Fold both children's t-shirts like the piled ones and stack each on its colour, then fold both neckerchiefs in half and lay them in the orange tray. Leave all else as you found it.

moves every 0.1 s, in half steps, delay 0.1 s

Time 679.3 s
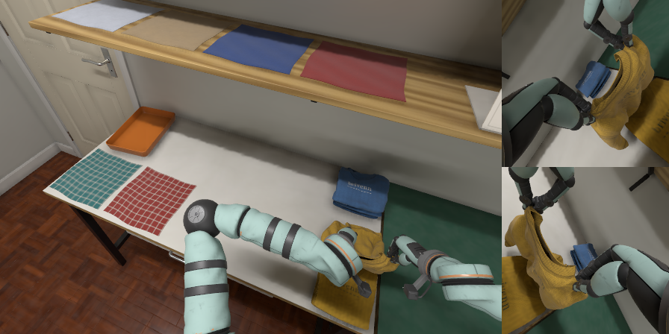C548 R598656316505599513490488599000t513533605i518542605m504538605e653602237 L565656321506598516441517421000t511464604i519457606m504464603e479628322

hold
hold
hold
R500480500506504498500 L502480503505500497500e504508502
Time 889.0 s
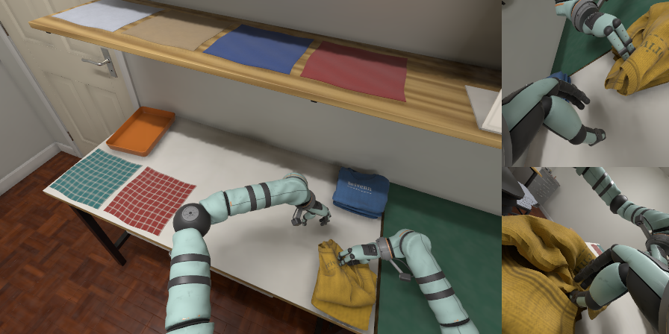C548 R582696328460592502409460504011t512518604i518543606m503540606e636679260 L561686357500600500400500491046t512490604i518432605m503432605e470641329

Rt503524493i498485493m501492495
Rt505537484i497478486m502488492
Rt505537482i497477485m502487492
hold
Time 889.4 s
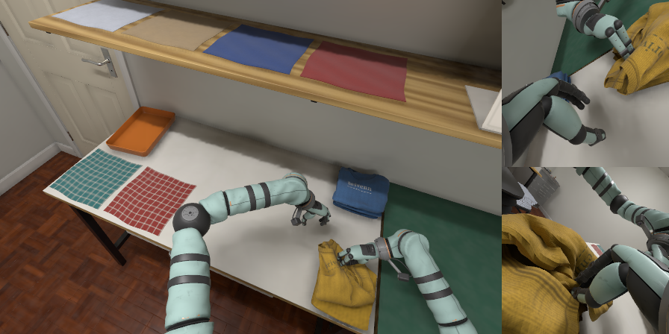C548 R581697328459591502409459504000t512524603i517537604m503538605e636680260 L561686357500600500400500491046t512490604i518432605m503432605e470641329

Rt505537481i496477485
Rt506538480i496476484
Ri496477484
Rm502486491
Rt506538479
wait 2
R501496497
R502492496
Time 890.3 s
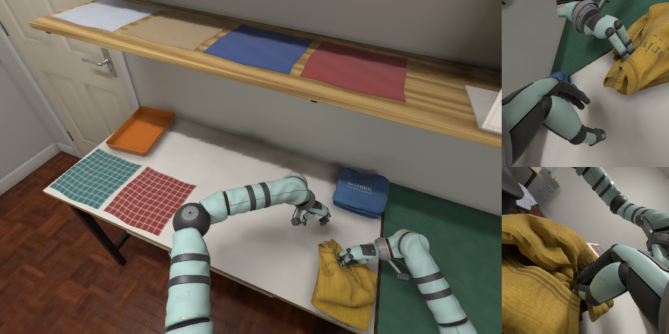C548 R581697328459591502409459504000t513526603i518537604m503538605e636680260 L561686357500600500400500491046t512490604i518432605m503432605e470641329

R502490496
R502488496
R502486496
R504486495
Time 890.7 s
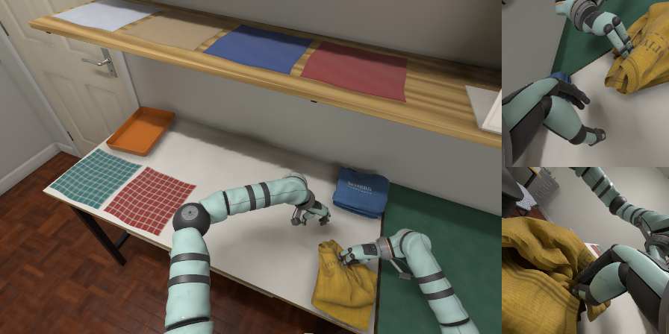C548 R581695328459591502409459504000t513526603i518537604m503539606e637679259 L561686357500600500400500491046t512490604i518432605m503432605e470641329

hold
hold
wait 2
R496502498
R494506499
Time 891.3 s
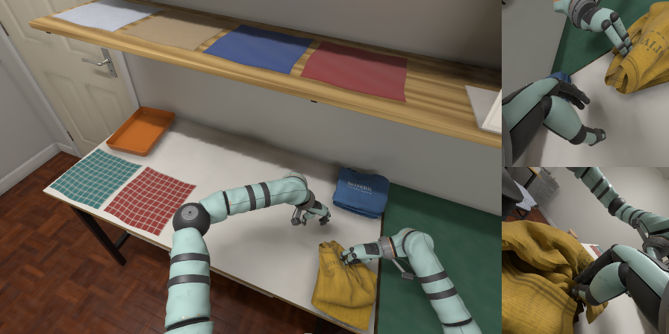C548 R582694327459591502409459504000t513526603i518537604m503538605e637678259 L561686357500600500400500491046t512490604i518432605m503432605e470641329

R496508501
R496508501
R494508499
R496506498
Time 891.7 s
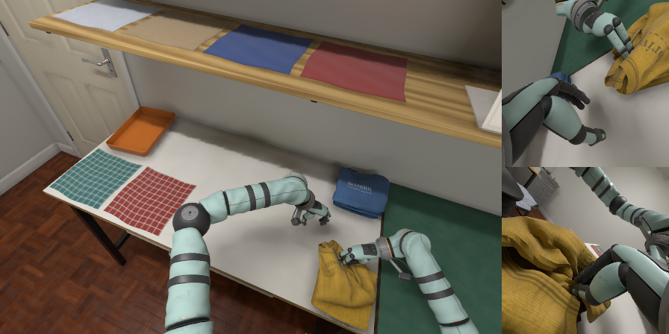C548 R581696328459591502409459504000t513526603i518537604m503538605e636679259 L561686357500600500400500491046t512490604i518432605m503432605e470641329

R497504499
hold
hold
hold
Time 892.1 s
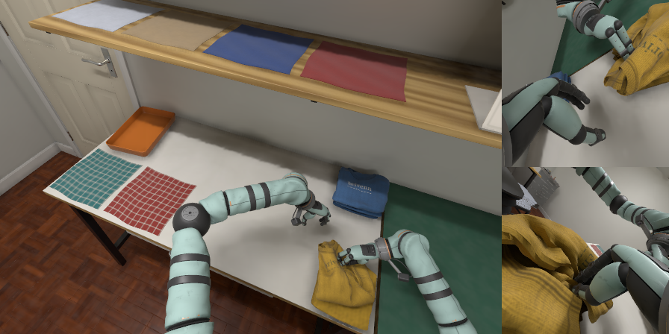C548 R581697328459591502409459504000t513527603i518537604m503538605e636680260 L561686357500600500400500491046t512490604i518432605m503432605e470641329

Rt504531485i497483489m501492494
Rt501510497i500506501m500511501
Rt500488501i501526502m500523501
Rt500481501i500526501m500526500
R498498497t500476501i499527499m501521499
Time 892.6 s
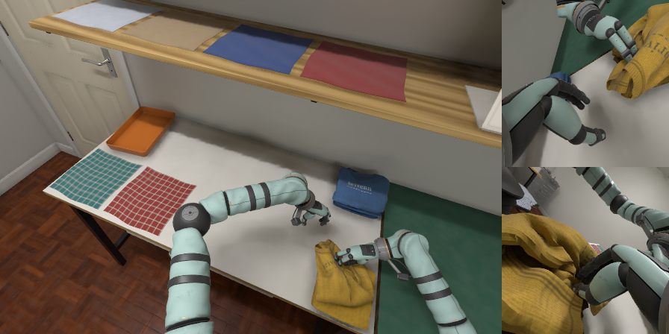C548 R581697328459591502409459504013t513527603i518552606m503553606e636680260 L561686357500600500400500491046t512490604i518432605m503432605e470641329

Rt499476501i499518498m500515499
Rt500476500i500507499m500506499
Rt500476500i500500501m500501500
Rt500476499i500497501
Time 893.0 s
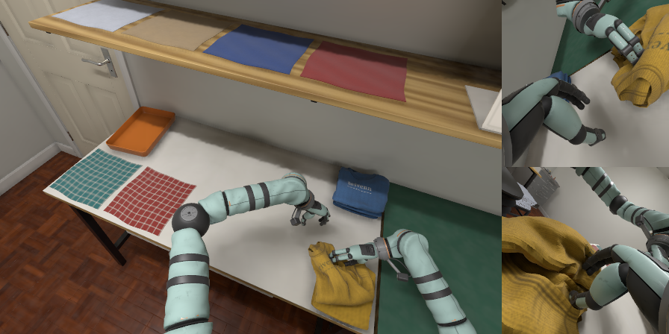C548 R580696328459591502409459504042t513517603i518572604m504571605e636680260 L560685357500600500400500491046t512490604i518432605m503432605e470641329

Rt500477499
Rt500477499
Rt500500502i500494500m500497500
R508510497t501517499i500485498m500492499
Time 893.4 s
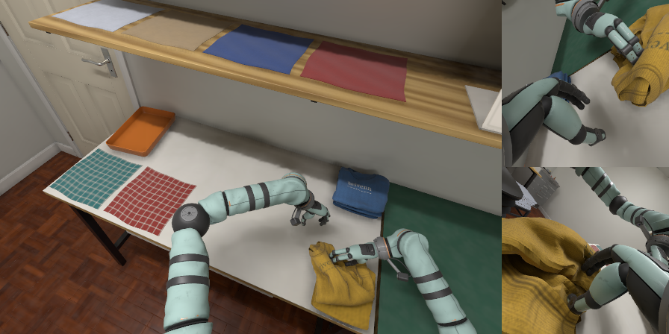C548 R580696328459591502409459504044t513513603i517569605m504569605e636680260 L560686357500600500400500491046t512490604i518432605m503432605e470641329

R509510499t502528494i500479496m500489498
R503508498499500496500t502522493m500490498
R501500497500500486500t501509497i500492498m500491499
R501494497500500481500t500497502i500499501m500494500
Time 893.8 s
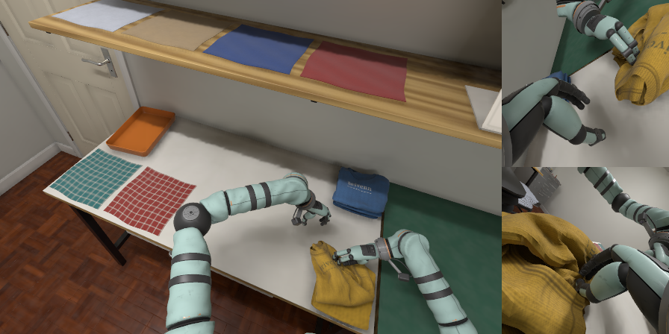C548 R582698328462593502407462504004t514537599i518550602m504558603e636680260 L561686357500600500400500491046t512490604i518432605m503432605e470641329

R502494496500500481500t499493504i500501502m500497501
R505496497500500486500t499493503m500498501
R505496497500500488500t499495502
R503496498500500488500t500496501m500498500
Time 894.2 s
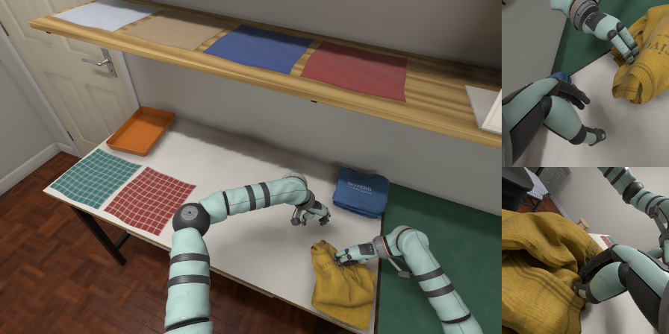C548 R583698328475597501403474504009t513531602i518551604m504554604e637676261 L561685357500600500400500491046t512490604i518432605m503432605e470641329

R503498498501500490500t500497501i500501500
R505498497500500493500t500497501i500501501m500499501
R505496497498500494500
R506498498499500496500
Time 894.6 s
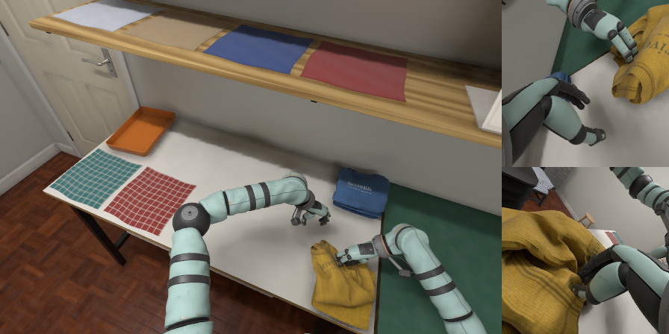C548 R584698328481598501402481504012t513528603i518552605m504553605e637674261 L561686357500600500400500491046t512490604i518432605m503432605e470641329

R506498498501500494500
R505498497
R505498497499500496500
hold
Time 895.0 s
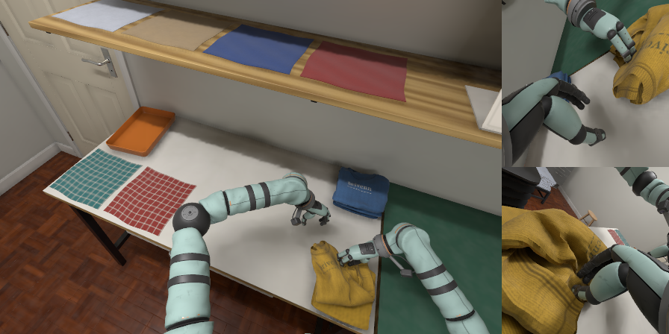C548 R585698328485599501401485504013t513527604i518552605m504552605e638672262 L561686357500600500400500491046t512490604i518432605m503432605e470641329

hold
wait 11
R502492499
R503488498t500496501i500503500m500502500
R503488498t500490501i500509500m500509500
